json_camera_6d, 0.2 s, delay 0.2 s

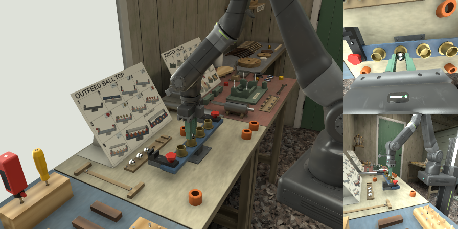R 69 68 1046, 4 90 44, 52 -39 76, 24. Base. Camera 633, -4 -90 -44
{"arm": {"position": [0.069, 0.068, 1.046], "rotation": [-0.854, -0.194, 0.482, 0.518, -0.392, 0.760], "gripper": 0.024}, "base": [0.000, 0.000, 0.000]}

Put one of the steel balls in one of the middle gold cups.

{"arm": {"position": [0.069, 0.069, 1.046], "rotation": [-0.855, -0.194, 0.481, 0.517, -0.393, 0.761], "gripper": 0.035}, "base": [0.000, 0.000, 0.000]}
